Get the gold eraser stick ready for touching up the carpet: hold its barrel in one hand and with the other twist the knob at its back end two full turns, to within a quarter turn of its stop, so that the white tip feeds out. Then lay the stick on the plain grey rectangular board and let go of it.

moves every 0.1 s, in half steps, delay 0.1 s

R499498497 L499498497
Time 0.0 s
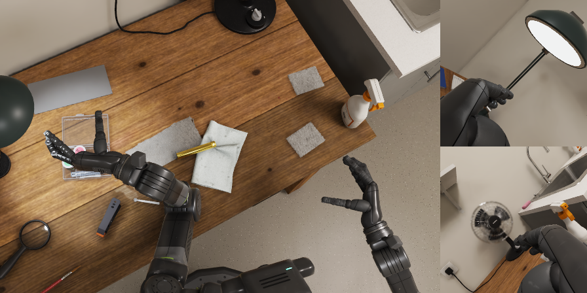C572 R597787321415514551550489586096t515488623i521606624m504606625r487607622l472604602e661842236 L441764343452507588588504547096t515512623i521394624m504394625r487393622l472396602e503839314

R497490496e504488496 L497490496
R498472495503500499500e508464488 L496474494503500499500e497476492
R498454495e509442482 L497458492e499462484
R498452495e506436479 L498454495e501458476
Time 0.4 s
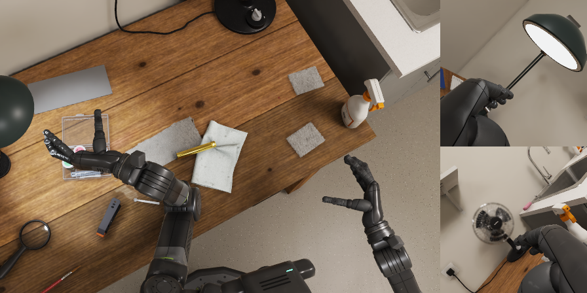C572 R597783321415513551550488586096t515488623i521606624m504606625r487607622l472604602e662839235 L440760343453506588588503547096t515512623i521394624m504394625r487393622l472396602e503837313

R498466499e504446479 L500466500e502466474
R500486504497500501500e503468486 L500484504497500501500e503484481
R502500505 L501498507
hold
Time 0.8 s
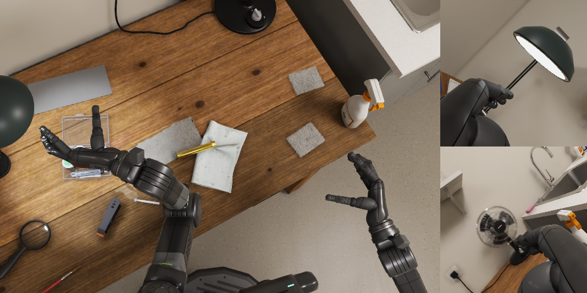C572 R597778321415514551550489586096t515488623i521606624m504606625r487607622l472604602e663828231 L440755343452506588588503547096t515512623i521394624m504394625r487393622l472396602e503830309

hold
hold
hold
hold
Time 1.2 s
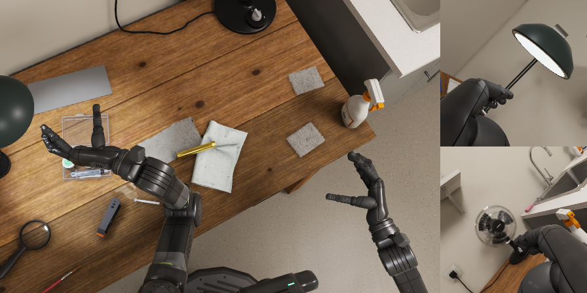C572 R597778321415514551550489586096t515488623i521606624m504606625r487607622l472604602e663828231 L441755343452507588588504547096t515512623i521394624m504394625r487393622l472396602e503830309

R498500499 L499500497
Re496492487 Le501502480
Re490484475 L499502497e501500467
Re488478467 Le502496456
Re487478464 Le502496452
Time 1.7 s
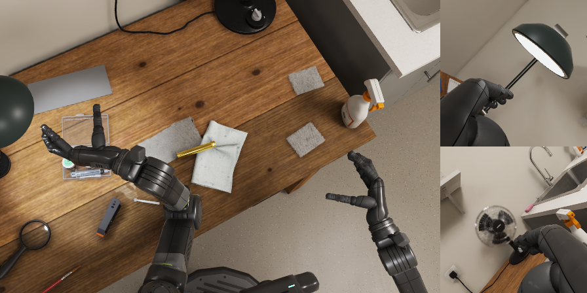C572 R597778321415513551550489586096t515488623i521606624m504606625r487607622l472604602e662826229 L441755343453506588588504547096t515512623i521394624m504394625r487393622l472396602e503830306

Re487474464 Le501492449
Re487472464 L499500502e501490449
Re488470467 Le501488449
Re488470470 L498498499e501486453
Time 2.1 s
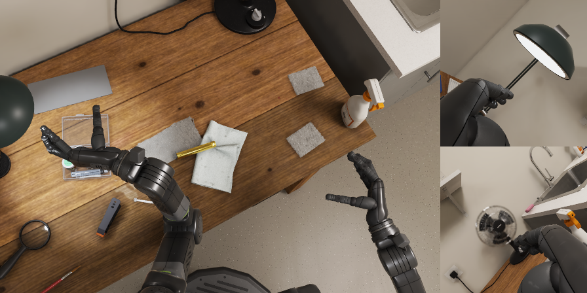C572 R597778321415513551550489586096t515488623i521606624m504606625r487607622l472604602e660821222 L441755343453506588588503547096t515512623i521394624m504394625r487393622l472396602e504829296

R499498497e490474475 Le500486460
Re492478480 Le500488469
R498496499e493484487 L498498499e500490478
Re496490494 Le499492488
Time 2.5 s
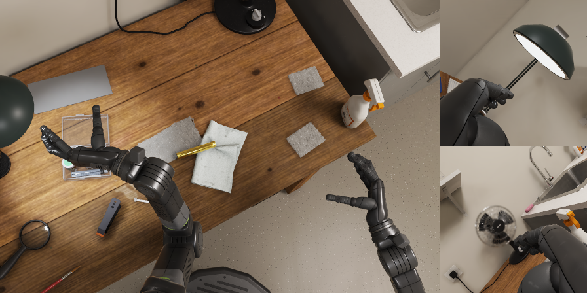C572 R597778321415513551550489586096t515488623i521606624m504606625r487607622l472604602e658816216 L441755343453506588588504547096t515512623i521394624m504394625r487393622l472396602e504826288

hold
R500498500
hold
hold
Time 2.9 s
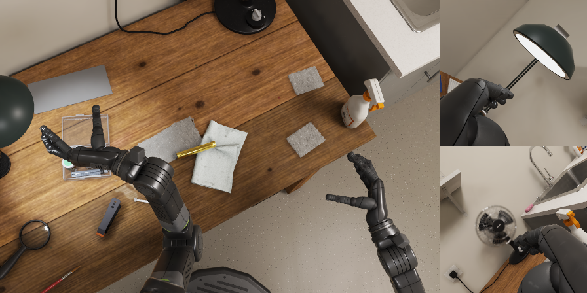C572 R597778321415514551550489586096t515488623i521606624m504606625r487607622l472604602e657815216 L440755343453507588588504547096t515512623i521394624m504394625r487393622l472396602e504826286

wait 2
Lr500502500
Li501500500m501500500r500520501l501508504
Li502500500m502500500r501551487l503537506
Li502500500r502561457l507560486
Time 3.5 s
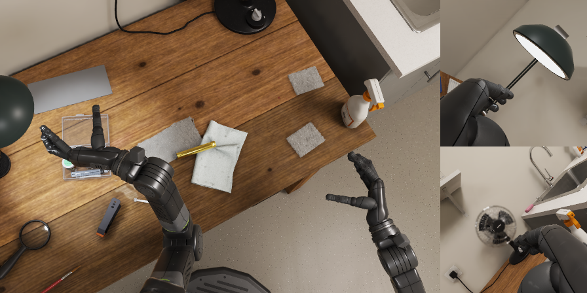C572 R597778321415514551550489586096t515488623i521606624m504606625r487607622l472604602e657815216 L440755343453506588588504547096t515512623i522395624m505394625r488408622l473402605e504825286

Lr502539448l506551460
Lr502513465l507523456
Lr501501488l501504475
Lr500500498
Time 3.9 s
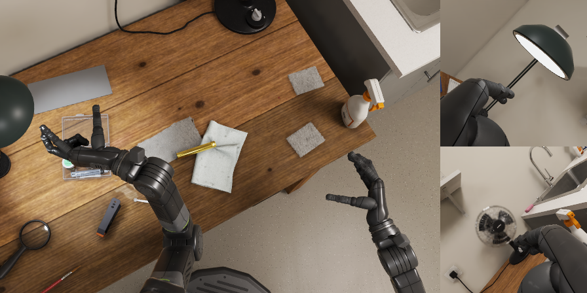C572 R597778321415514551550489586096t515488623i521606624m504606625r487607622l472604602e657815216 L440755343453506588588504547096t515512623i523394624m506394625r490460570l479462566e504825286

Lr500500498
Rr500499500 Lr500500498l500500498
Ri501500500m501500500r500480501l501492504 Lr500500498
Ri502500500m502500500r501448487l503463506 Lr500500498l500500498
Ri502500500r502439457l507440486
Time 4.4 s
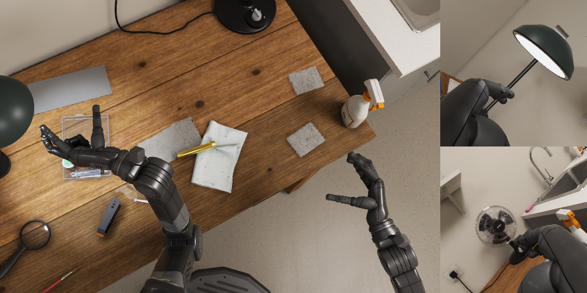C572 R597778321415514551550489586096t515488623i522605624m505606625r488592623l473598605e657815216 L440755343453506588588504547096t515512623i523394624m506394625r490460567l479462561e504825286

Rr502461448l506449460 Lr500499499
Rr502488463l507477456 Ll500499499
Rr501499489l501497473
Rr500500498l500500490
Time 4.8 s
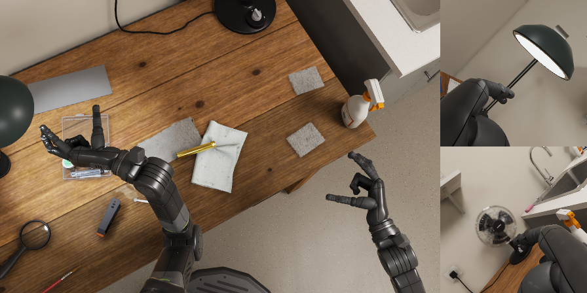C572 R597778321415514551550489586096t515488623i523606624m506606625r490540569l479539566e657815216 L440755343453506588588504547096t515512623i523394624m506394625r490460566l479461560e504825286

R497500501t500502501i500494501m500497500r500500497l500500496 L500500500t500497501i500506501m500503500
R488504501497498501500t500508501i500489501m500492500 L500512500499504506500t500492501i500511501m500508500e472520479
R478512500495496502500t500511501i500486500m500488500 L499526502498508513500t500488501i500514500m500512500e440540454
R468516502494494504500t500513501i501488500m500488500 L495538502497512519500t500488500i501512500m500512500e415552428
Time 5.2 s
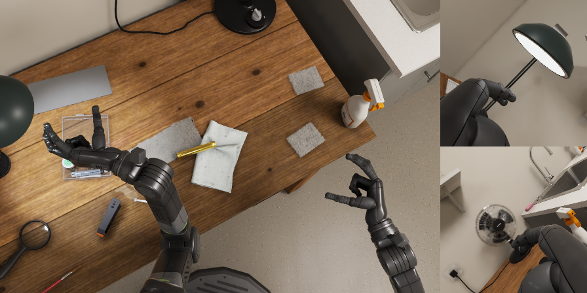C572 R596779321415514550549490586090t515493624i523596625m506600625r490540567l479539560e657815216 L441757343454506588589506546089t515506624i523404625m506400625r490460566l479461560e502827285

R462520501494494504500t500512500i501488500m500488500 L496546504497516523500t500489500i501512500m500512500e405552409
R456526503492492503500t500512500i500487500m500488500 L496554504495520527500t500488500i500513500m500512500e387546391
R452530503489492504500t500511500i500488500m501488500 L497560505496522530500t500486500i500512500m501512500e377532380
R448532505488490505500t500511500i500490500m501488500 L497562505495522531500t500488500i500505500m501512500e395516380
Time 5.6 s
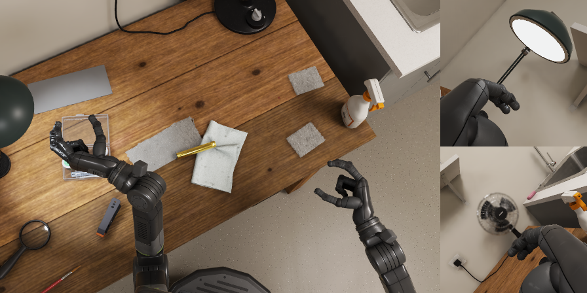C572 R588784321412514545545496589058t515509624i524579625m506584625r490540566l479539560e654818219 L440766344464501593591522535057t515491624i524421625m506416625r490460566l479461560e483837267

R444534505488490505500t500510500i500495500m500489500 L498562508495522531500t500490500i500505500m500507500e425506386
R444536505488488505500t500508500i500497500m500495500 L498560508495520531500t500498500m500505500e445498396
R444536505488490505500t500503500m500497500 L498560508496520530500t500497500m500503500e455492408
R446534504488490505500t500499500 L499560506495520531500i500502500e460488419
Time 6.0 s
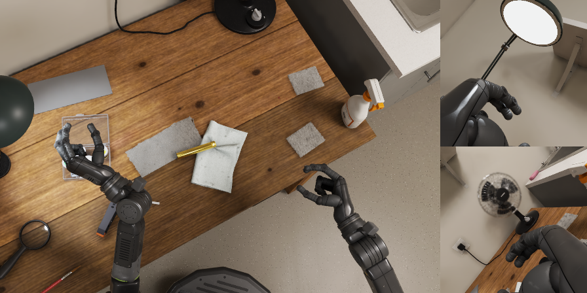C572 R577791322408514538539505592037t515520625i524572625m506573625r490540566l479539560e648822223 L441779346478497598588543521039t515481624i524427625m506426625r490460566l479461560e466839245

R448534505488490505500t500505499i500497499m500496499r500501499l500500499 L498562508495522531500t501489498i499506499m500506498r500500498l500500498
R453530505488490505500t500502500i500499500m500499500l500501500 L498560508496522530500t500498500i500501500m500501500r500501500l500501500
R455528504489492504500t500505499i500498500m500498499 L498556508496520530500t500502500i500498500r500500501l500500501
R460526504489492504500t500499500i500501500m500501500l500500501 L499552506497518528500l500500501
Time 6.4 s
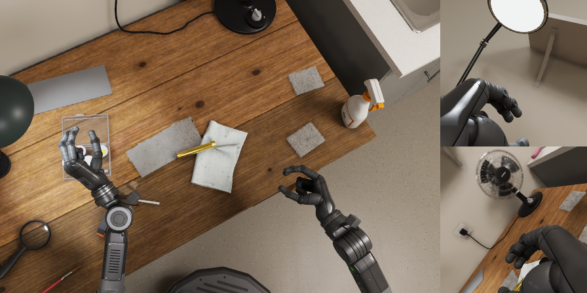C572 R566797323406513530532514594032t515523624i524570625m506570625r490541566l479539559e643825227 L441791347493497600579561507030t516475624i523430625m507429625r490460565l479461559e459836230

R464522504492494503500r500500501 L499546506497516523500m500499500
R470520503494494504500 L502538505497514519500
R474516503494494504500 L502530505498512517500
R486510502 L501516503499508511500
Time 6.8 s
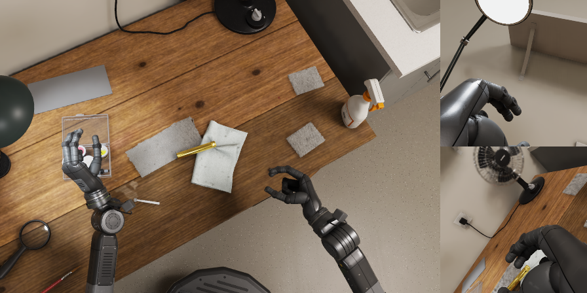C572 R558802323404513525527519594033t515522624i524571625m507571625r490541566l479539560e638828230 L441800348504499600568573498035t515479624i524428625m507428625r490460566l478461560e452832225

hold
hold
hold
hold
hold
